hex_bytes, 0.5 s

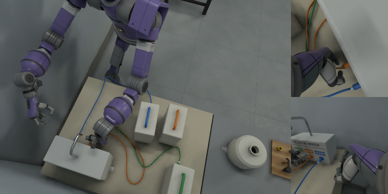R -429 938 289, 55 81 -20, -28 -4 -96, 12, tips 18 28 106, 18 66 107, 7 43 74, -10 40 66. L -231 1010 196, -78 62 7, -60 -78 15, 11, tips 18 -28 107, 18 -66 108, 6 -43 74, -10 -40 66. Base. Camera 1840, 5 91 41, 100 -5 0

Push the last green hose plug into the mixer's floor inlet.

81D80782967B8823DEDEA80080080080080080080080080080080080069C9FA6F08818AD91EDF77FB7FA7F27FD8147FC8008008008008008007FC7FF801
